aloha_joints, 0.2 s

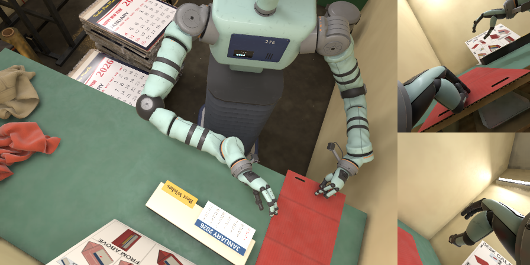R joints 71 35 -70 96 -26 -51 113, 622 52 160, 80 41 -44, 32 32 89, 50, tips 13 8 104, 18 71 106, 4 71 105. L joints 8 40 1 106 94 -40 -13, 516 267 9, 41 -54 -74, -78 22 -59, 0, tips 17 -37 68, 14 -42 105, 5 -36 63. Torso joints 222. Base. Camera 771 -140 904, -44 -3 -90, -11 99 2
[0.141, 0.698, 0.019, 1.844, 1.647, -0.698, -0.235, 0.00, 0.017, -0.037, 0.068, 0.014, -0.042, 0.105, 0.005, -0.036, 0.063, 1.246, 0.614, -1.214, 1.671, -0.453, -0.887, 1.964, 0.62, 0.013, 0.008, 0.104, 0.018, 0.071, 0.106, 0.004, 0.071, 0.105, 0.222, 0.000, 0.000, 0.000]

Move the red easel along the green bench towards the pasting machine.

[0.136, 0.699, 0.019, 1.843, 1.651, -0.702, -0.239, 0.00, 0.017, -0.037, 0.068, 0.016, -0.031, 0.101, 0.005, -0.037, 0.063, 1.246, 0.613, -1.214, 1.669, -0.455, -0.885, 1.965, 0.63, 0.013, 0.008, 0.104, 0.018, 0.071, 0.106, 0.004, 0.071, 0.105, 0.221, 0.000, 0.000, 0.000]
